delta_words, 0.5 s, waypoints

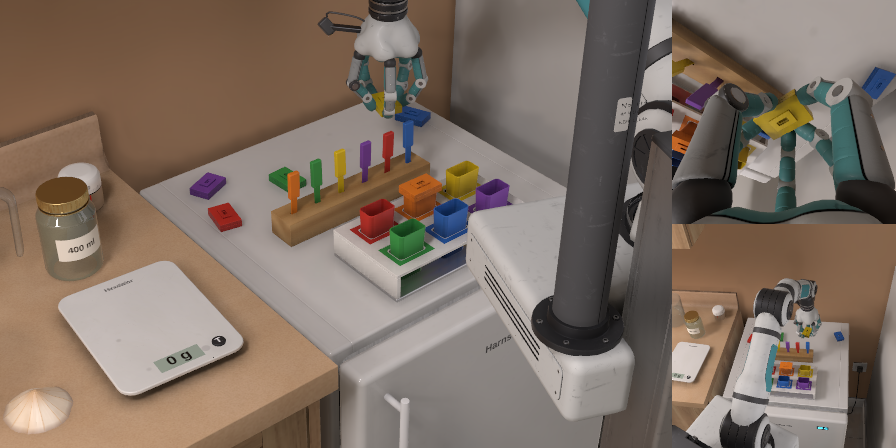R 68 868 1583, -1 100 1, 93 0 36, 31, tips 0 -24 146, 32 -10 145, 9 21 144, -9 21 144, -32 -10 145. Base. Camera 1001, -1 57 82, 100 1 0

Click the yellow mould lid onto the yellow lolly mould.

R right 40 up 20 near 50 ccw 41 close 15t500525485i467510481m502471486r497470486l535511480 B500500500
